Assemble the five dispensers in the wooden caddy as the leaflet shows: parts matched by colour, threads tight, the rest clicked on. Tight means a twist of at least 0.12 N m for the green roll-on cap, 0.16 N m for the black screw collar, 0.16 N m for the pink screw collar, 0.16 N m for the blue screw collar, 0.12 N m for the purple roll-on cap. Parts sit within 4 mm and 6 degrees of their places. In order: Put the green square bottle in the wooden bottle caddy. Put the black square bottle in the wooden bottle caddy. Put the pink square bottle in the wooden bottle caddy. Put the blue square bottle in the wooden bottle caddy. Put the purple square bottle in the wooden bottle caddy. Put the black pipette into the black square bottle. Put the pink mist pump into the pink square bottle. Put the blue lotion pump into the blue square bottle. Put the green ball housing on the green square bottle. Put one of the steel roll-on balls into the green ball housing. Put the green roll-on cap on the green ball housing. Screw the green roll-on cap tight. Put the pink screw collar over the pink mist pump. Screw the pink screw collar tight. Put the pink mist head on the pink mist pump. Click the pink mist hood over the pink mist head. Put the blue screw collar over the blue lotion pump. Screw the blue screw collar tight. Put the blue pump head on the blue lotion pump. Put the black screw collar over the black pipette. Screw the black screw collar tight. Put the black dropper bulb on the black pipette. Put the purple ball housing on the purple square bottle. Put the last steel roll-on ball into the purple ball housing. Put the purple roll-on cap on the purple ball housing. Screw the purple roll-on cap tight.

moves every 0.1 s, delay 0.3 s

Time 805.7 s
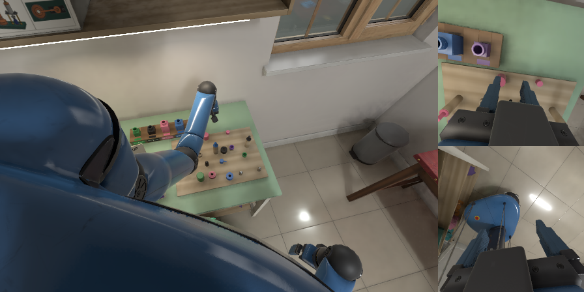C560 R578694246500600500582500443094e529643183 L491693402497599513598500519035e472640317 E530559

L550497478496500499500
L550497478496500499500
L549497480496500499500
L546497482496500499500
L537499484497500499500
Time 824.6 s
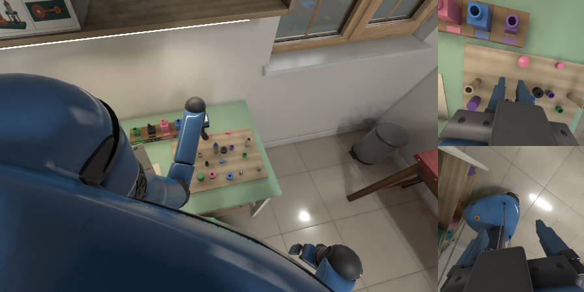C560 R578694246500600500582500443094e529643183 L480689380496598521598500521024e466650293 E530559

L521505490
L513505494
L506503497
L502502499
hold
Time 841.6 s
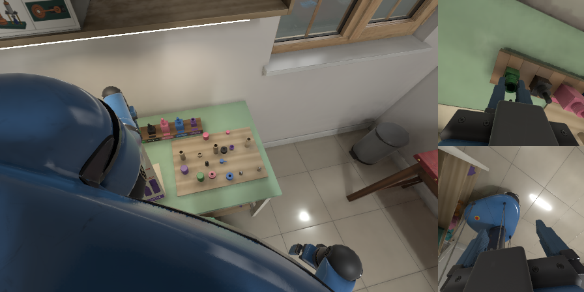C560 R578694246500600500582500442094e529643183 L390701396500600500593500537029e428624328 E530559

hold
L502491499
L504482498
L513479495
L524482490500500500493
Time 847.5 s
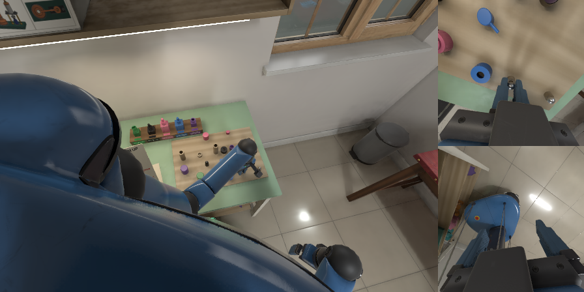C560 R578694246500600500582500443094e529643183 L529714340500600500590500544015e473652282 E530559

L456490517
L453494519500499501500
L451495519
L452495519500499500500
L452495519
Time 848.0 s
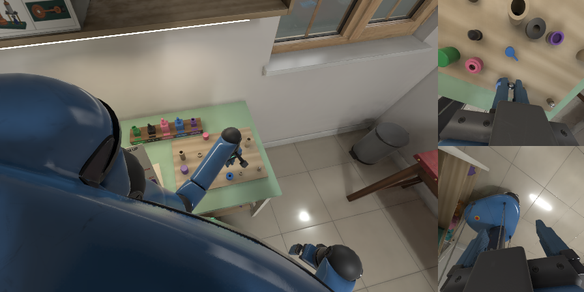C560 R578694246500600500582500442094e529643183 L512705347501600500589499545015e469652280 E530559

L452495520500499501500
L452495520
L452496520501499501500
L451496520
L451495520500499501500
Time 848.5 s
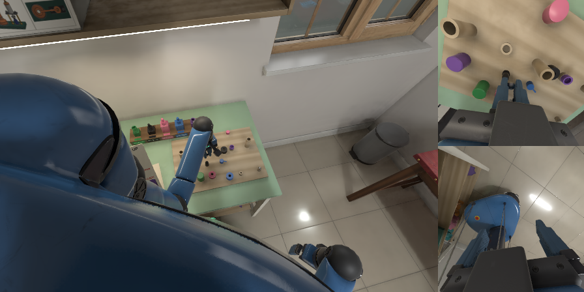C560 R578694246500600500582500442094e529643183 L485703357501600499588499547015e465653281 E530559

L452495520
L452495520500499501500
L451495520500498500500
L452495520
L452495519500499501500
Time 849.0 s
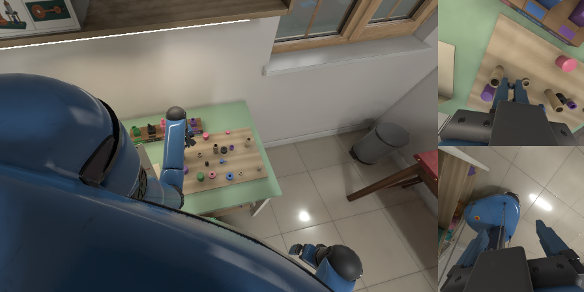C560 R578694246500600500582500443094e529643183 L458700368501600500587500549015e461651288 E530559

L452495519
L452494520501499501500
L452494520
L452495519500499500500
L452495519500499500500
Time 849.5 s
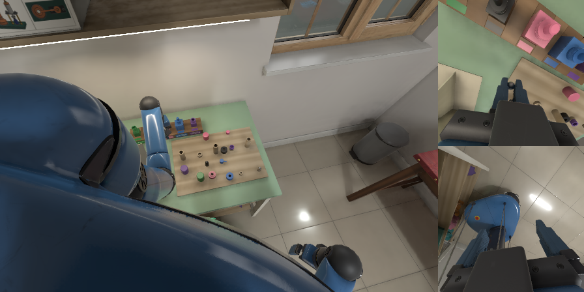C560 R578694246500600500582500442094e529643183 L431698379500600499586500551015e454647301 E530559

L453494519
L455495518
L458496517500499501500
L466497514
L475499510
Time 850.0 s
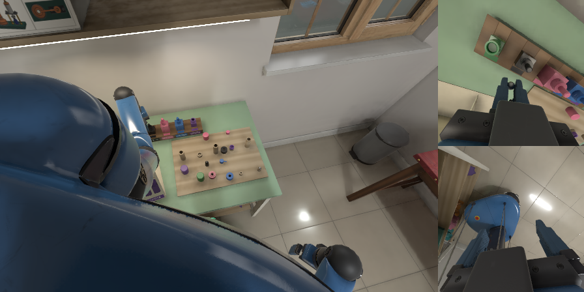C560 R578694246500600500582500443094e529643183 L405695390501600500586500552015e440638316 E530559

L485502505
L493503503
hold
hold
hold
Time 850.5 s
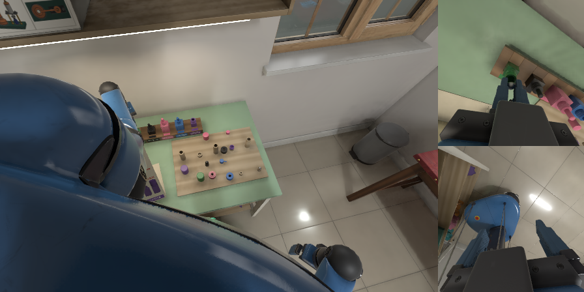C560 R578694246500600500582500442094e529643183 L390695395500600499585500552015e430626327 E530559

hold
L500502499
L500505499
L500506500
L500506500501500500500
L500504500
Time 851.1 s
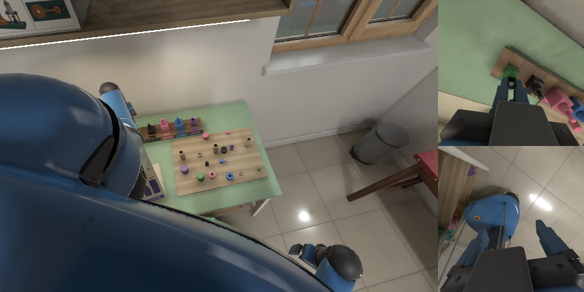C560 R578694246500600500582500443094e529643183 L390696395500600499585500552015e429626327 E530559

L500502500500500500514
L500500500500500500511
hold
L500500500
hold
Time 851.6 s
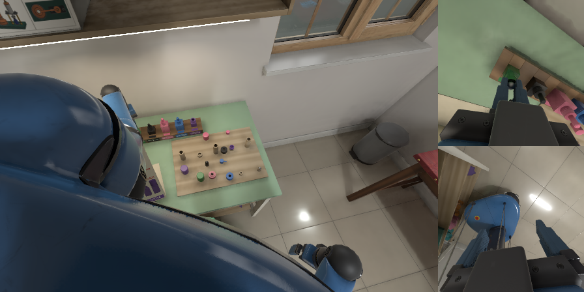C560 R578694246500600500582500442094e529643183 L390699395500600500585500552015e429625327 E530559

hold
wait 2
L504492497500499500522
L509486494
L520489486500498500500
L532493478500496500500
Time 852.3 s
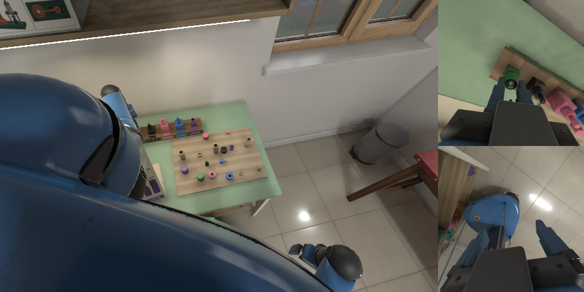C560 R578694246500600500582500442094e529643183 L390698395500600500585500553026e429625327 E530559

L540499472500495500500
L542502470499495500500
L543504469499494499500
L543504470500494499500
L543505469499494500500
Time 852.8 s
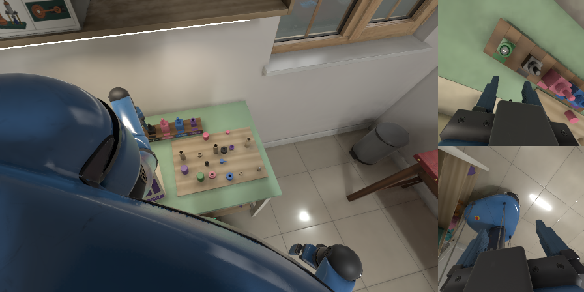C560 R578694246500600500582500443094e529643183 L405694385499600501581500558048e439638315 E530559

L544504469499493500500
L544504469500493499500
L543504469500493499500
L543504470499493500500
L543504470499493500500
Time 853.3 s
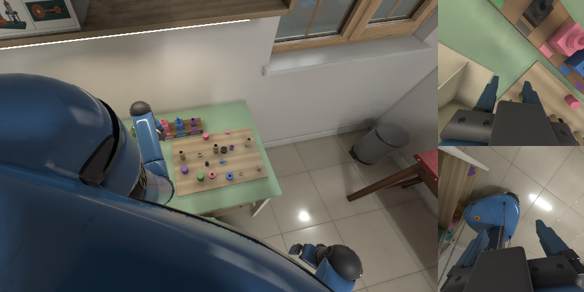C560 R578694246500600500582500443094e529643183 L429696368499600501574500568048e453649295 E530559

L543504470500493499500
L542504470500493499500
L542504470499494499500
L542504470499495500500
L541505472500495500500
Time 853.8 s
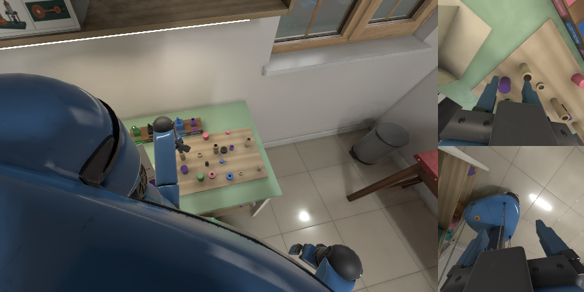C560 R578694246500600500582500442094e529643183 L453698351500600501564500577048e461653275 E530559

L538507474500495499500
L529510480
L519513487500498499500
L510511493
L504508497
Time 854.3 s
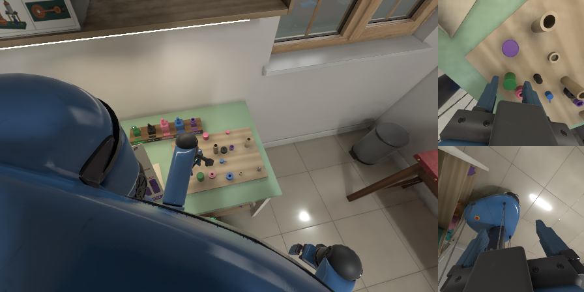C560 R578694246500600500582500443094e529643183 L475701336500600500556500583048e459652259 E530559

hold
hold
hold
hold
hold
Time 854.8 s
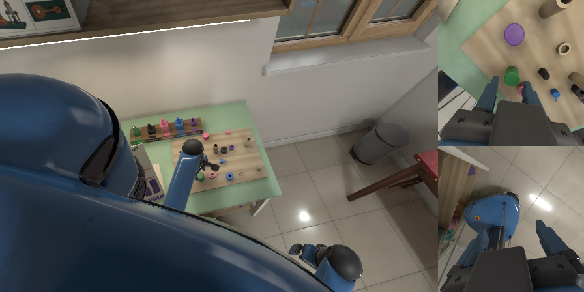C560 R578694246500600500582500442094e529643183 L479705333500600500555500583048e458652256 E530559

L501499501
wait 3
L501507500500494500500
L502514500500489501500
L502519500499491501500
L501520500500494500500
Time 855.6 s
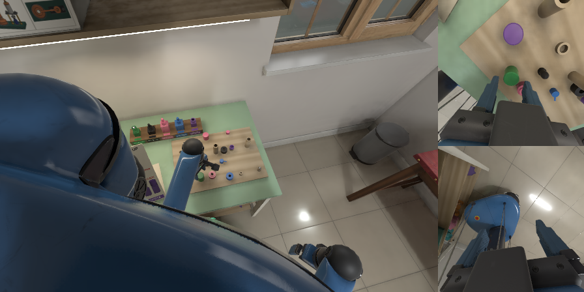C560 R578694246500600500582500442094e529643183 L479705333500600500554499584048e458652256 E530559

L500517500
L499512500
L499507500
L500503500
hold
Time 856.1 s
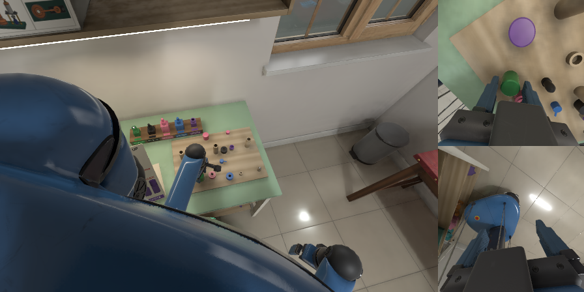C560 R578694246500600500582500442094e529643183 L480715333500600500543500590048e458652257 E530559

hold
L500500500500500500482
hold
hold
hold
hold
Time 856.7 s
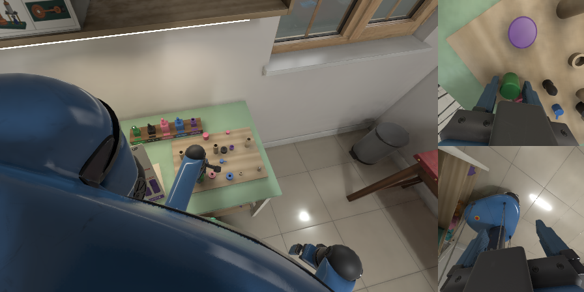C560 R578694246500600500582500442094e529643183 L480717333500600500543500590047e458652257 E530559

hold
hold
L500500500500500500490
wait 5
L500491500500498500500
L498481501500495500500
L492471506500489500500
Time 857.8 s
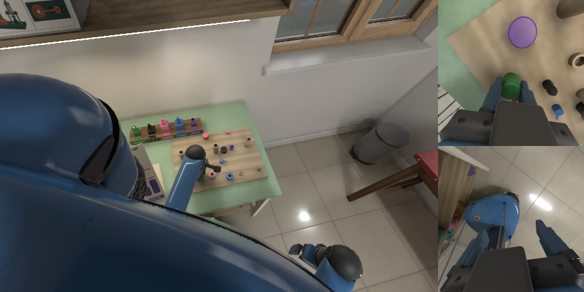C560 R578694246500600500582500443094e529643183 L480717333500600500543500590035e458652257 E530559

L484464511500484500500
L474466518499479500500
L466474523499476500500
L462482527500474501500
L460489529500472501500
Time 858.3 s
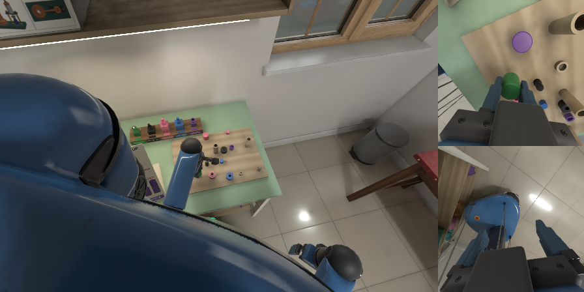C560 R578694246500600500582500443094e529643183 L476705336500600501529499596035e459652258 E530559

L458493529500470501500
L458495529500469501500
L458495529500469501500
L459496529500469501500
L460496528500468501500
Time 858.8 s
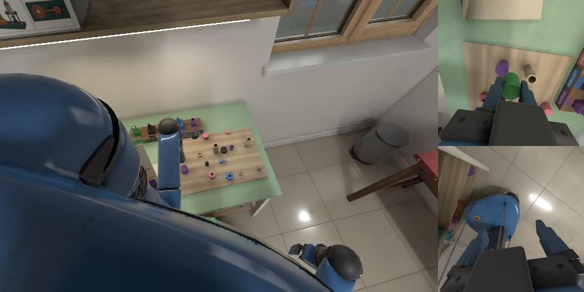C560 R578694246500600500582500442094e529643183 L455695350501600500477500597035e461653273 E530559

L459496528500468501500
L459495528500469501500
L459495528501469500500
L459495529501470500500
L458495529500471501500
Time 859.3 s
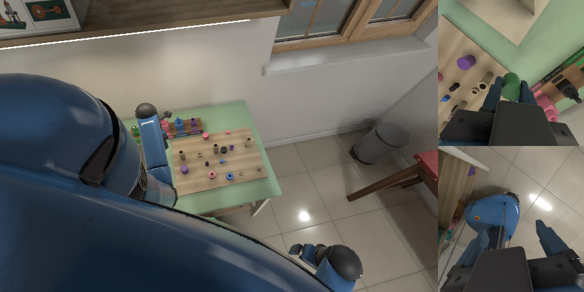C560 R578694246500600500582500442094e529643183 L432693366500600500426501567035e455650292 E530559

L458495529500472501500
L459496529500474501500
L461496527500477501500
L464496525501481501500
L471498520501486501500
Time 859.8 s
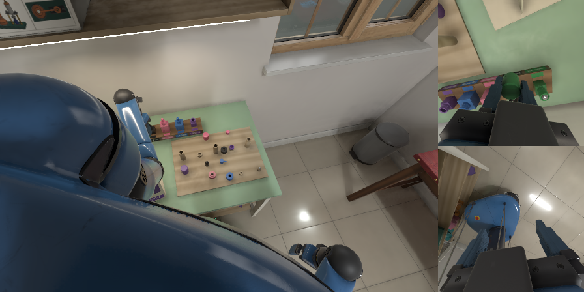C560 R578694246500600500582500443094e529643183 L409691382501600500401501516035e443642311 E530559

L479501515501490500500
L488502509501494500500
L494502504500497501500
L498502501
L500500501
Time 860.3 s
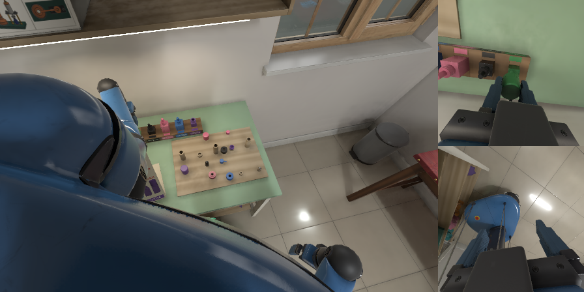C560 R578694246500600500582500442094e529643183 L392690394501600500402501482035e431628325 E530559

hold
hold
hold
L501502500
L501504500
L500505500
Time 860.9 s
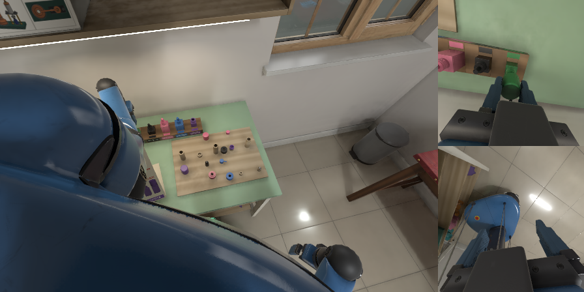C560 R578694246500600500582500443094e529643183 L390691395500600500402500480035e430626326 E530559

L500505500
L500505500
L500505499
L500505499
L500506500
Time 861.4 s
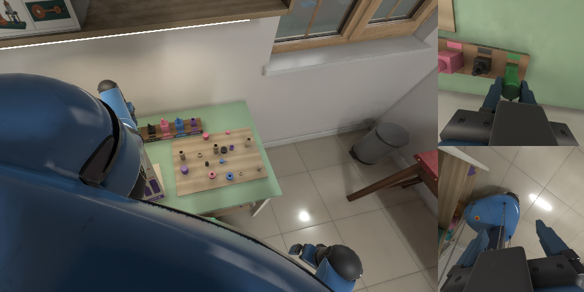C560 R578694246500600500582500443094e529643183 L390693395500600500402500480035e430626327 E530559

L500505500
L500505500
L500505500
L500505500
L500505500
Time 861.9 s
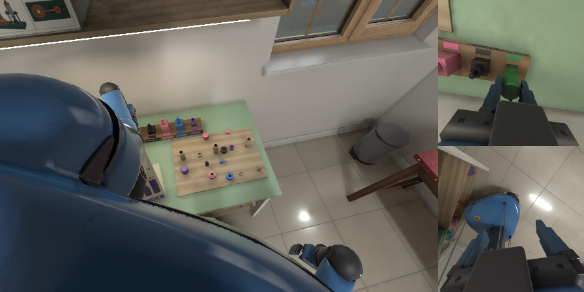C560 R578694246500600500582500443094e529643183 L390696395500600500402500480035e429626327 E530559

L500505500
L500504500
hold
hold
L500501500501523499500
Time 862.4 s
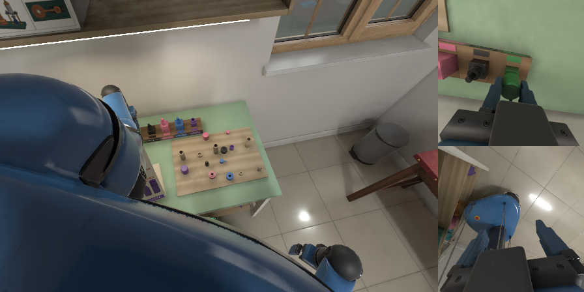C560 R578694246500600500582500443094e529643183 L390700395500600500402500480035e429625327 E530559

L500501500500546499500
L500501500500553500500
L500501500501553500500
L500501500500553499500
L500501500500554499500
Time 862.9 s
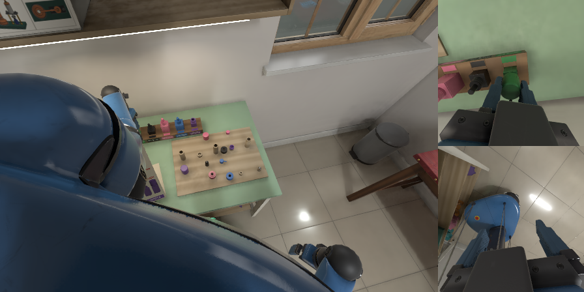C560 R578694246500600500582500443094e529643183 L390700396500600500403500524035e429625328 E530559

L501501500500554500500
L501501500501553500500
L500501500500553499500
L500501500500554499500
L500501500500554499500
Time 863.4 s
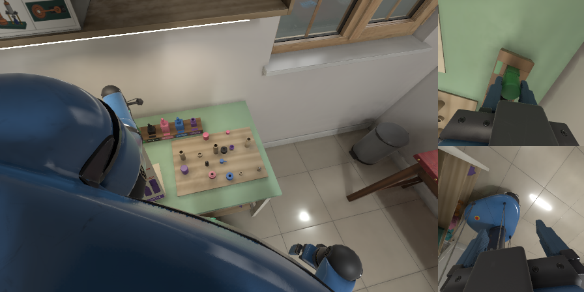C560 R578694246500600500582500442094e529643183 L390700395499600500471500596035e429625328 E530559

L501501500500553499500
L501501500500553499500
L501501500500554499500
L501501500500554499500
L501501500500553499500
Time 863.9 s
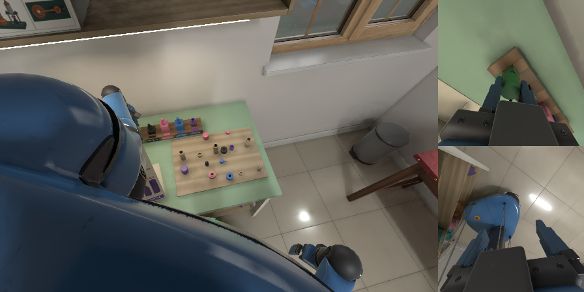C560 R578694246500600500582500443094e529643183 L390700396500600500566500575035e429625328 E530559

L501501500500554499500
L501501500500554500500
L501501500500554500500
L500501500500554499500
L500501500500553499500
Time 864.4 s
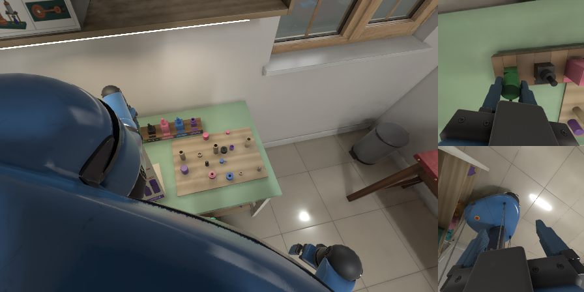C560 R578694246500600500582500443094e529643183 L390700396499600500598501482035e429625328 E530559

L500501500500553500500
L501501500500553500500
L500501500500554500500
L500501500500554499500
L500500500500553499500
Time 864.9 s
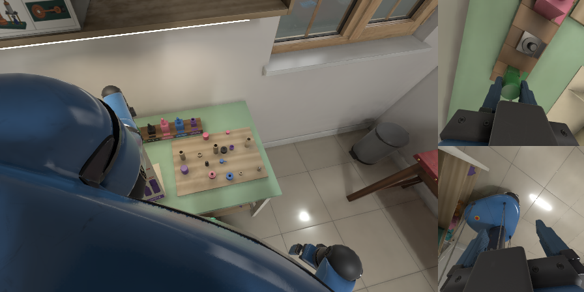C560 R578694246500600500582500442094e529643183 L390700396499600500535500406035e429625328 E530559

L500500500500553500500
L500501500500549500514
L500501500501531500509
L500500500501511500500
L500500500500502500500
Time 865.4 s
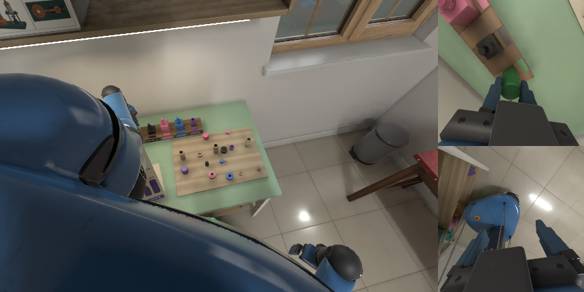C560 R578694246500600500582500442094e529643183 L390700395500600500439500421035e429625328 E530559

hold
hold
hold
hold
hold
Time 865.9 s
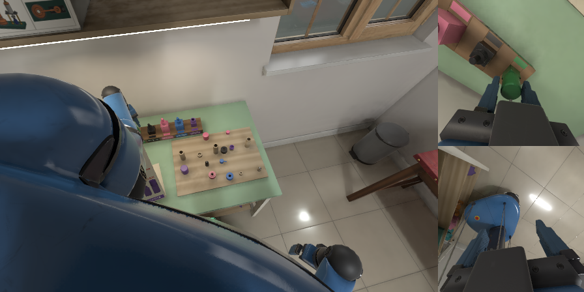C560 R578694246500600500582500442094e529643183 L390700395500600500425500434044e429625327 E530559

L500500500500478500500
L500500500500456500500
L500500500500450500500
L500500500500450500500
L500500500500449500500
L500499500499449500500
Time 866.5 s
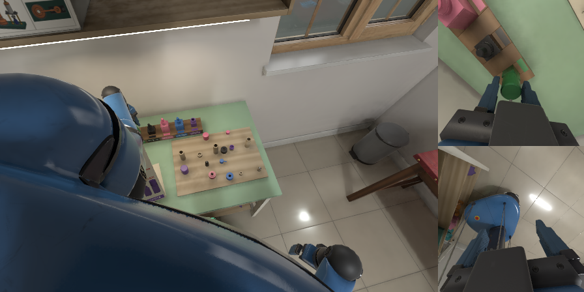C560 R578694246500600500582500443094e529643183 L390700395500600500459500409044e429625327 E530559

L500499500499449500500
L500500500500449500500
L500500500500449501500
L500500500499449501500
L500500500500449500500
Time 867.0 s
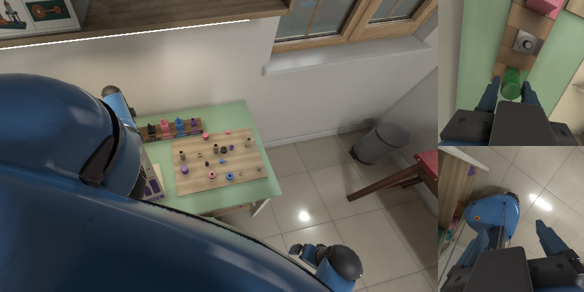C560 R578694246500600500582500443094e529643183 L390700396500600500544500410044e429625328 E530559

L500499500500450500500
L500499499500449500500
L500500500500449500500
L500500500500449500500
L500499500499450500500
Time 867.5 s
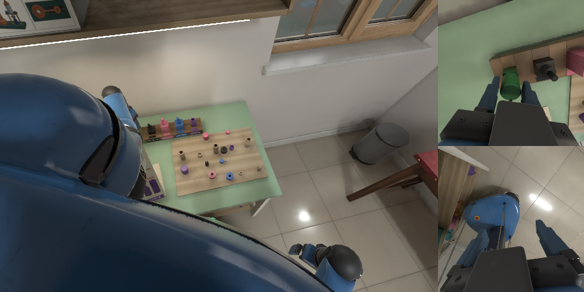C560 R578694246500600500582500443094e529643183 L390700395500600500599500486044e429625328 E530559

L500500500499450500500
L500500500500449500500
L501500499500449500500
L501500499500449501500
L500499500500449501500
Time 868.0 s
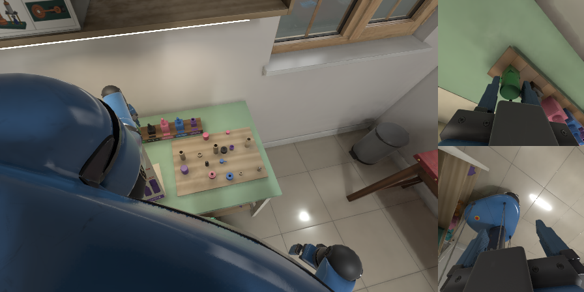C560 R578694246500600500582500443094e529643183 L390700396500600499567500574044e429624328 E530559

L500499500500449500500
L500500500500449500500
L500500500500450500500
L500500500500450500500
L500500500500449500500
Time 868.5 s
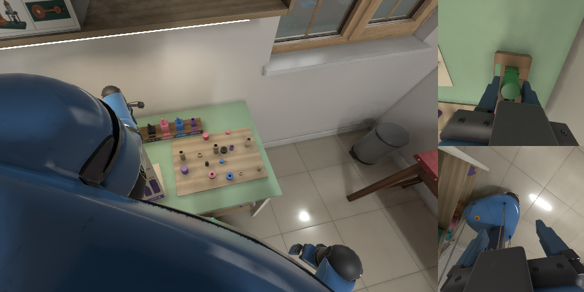C560 R578694246500600500582500443094e529643183 L390700395500600500475500597044e429625328 E530559

L500500500499449500500
L500499500499449500500
L500499500500450501500
L500500500500454501486
L500500500500471500500
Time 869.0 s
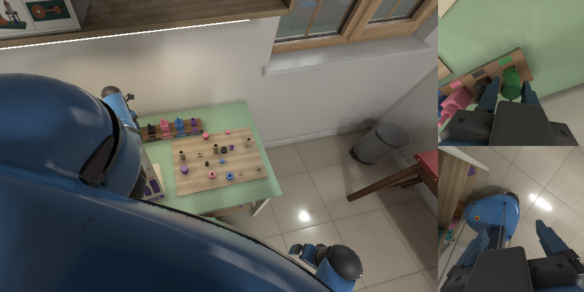C560 R578694246500600500582500442094e529643183 L390700395501600500406501534044e429625328 E530559

L500499500500489500500
hold
hold
hold
L500500500500500500492
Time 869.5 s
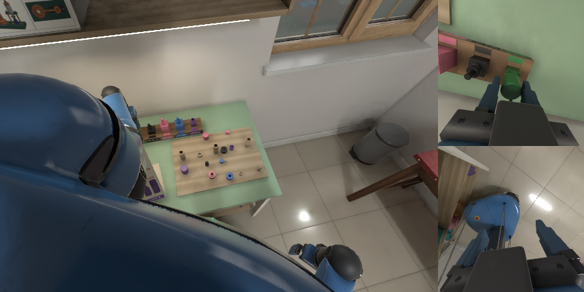C560 R578694246500600500582500443094e529643183 L390700395500600500405500469036e429625327 E530559

hold
hold
L500500500500522500500
L500500500500544500500
L500500500500550500500
L500500500500550499500
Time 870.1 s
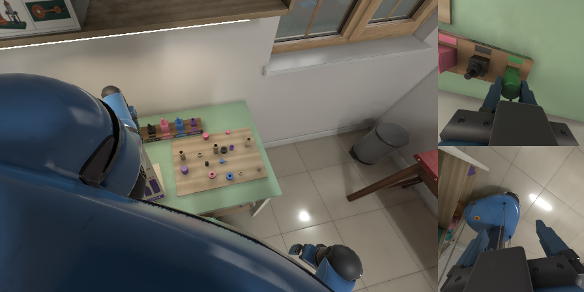C560 R578694246500600500582500443094e529643183 L390700396500600500405500469035e429625327 E530559

L500500500500551499500
L500500500501551500500
L500500500501551500500
L500500500500551499500
L500500500500551499500
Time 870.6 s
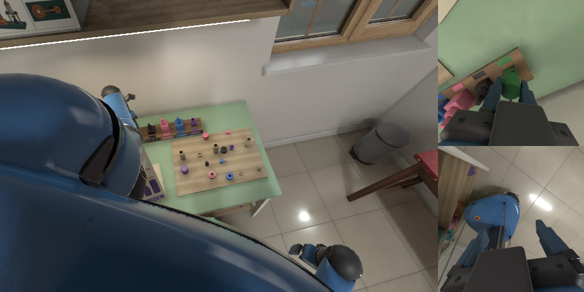C560 R578694246500600500582500443094e529643183 L390700395500600500418501557035e429624328 E530559

L500500500501551499500
L501500500501551499500
L501500500500551500500
L501500500500551500500
L501500500500551499500
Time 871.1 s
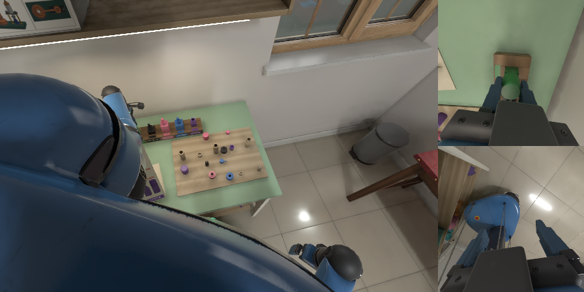C560 R578694246500600500582500443094e529643183 L390700395500600500501500600035e429625328 E530559

L500500500500551499500
L500500500500551499500
L501500500500551499500
L501500500500551499500
L501500500500551499500
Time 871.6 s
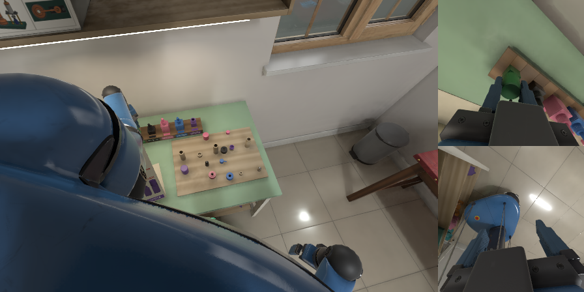C560 R578694246500600500582500443094e529643183 L390700395499600499583501555035e429625328 E530559

L501500500500551499500
L501500500500550499500
L501500500500551499500
L501500500500551499500
L500500500500551499500
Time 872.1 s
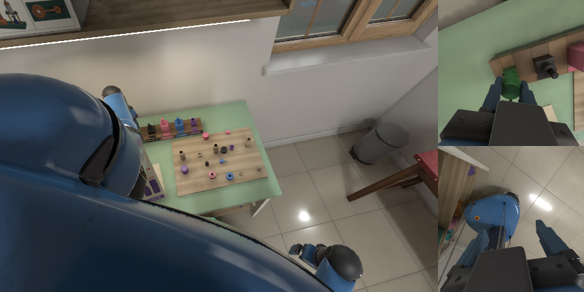C560 R578694246500600500582500442094e529643183 L390700395499600500592501462035e429625328 E530559

L500500500500551499500
L500500500500551499500
L501500500500551500500
L501500500501550500500
L500500500500550499500
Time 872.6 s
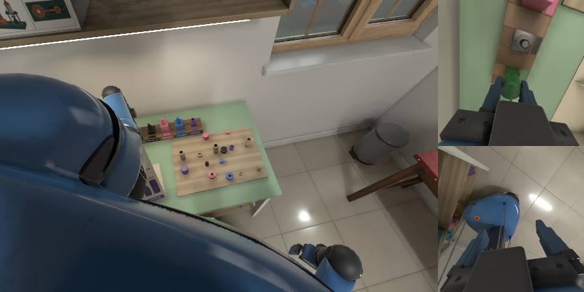C560 R578694246500600500582500443094e529643183 L390700396500600500520500402035e429625328 E530559

L500500500500547499514
L500500499500529500509
L501500499500510500500
hold
hold
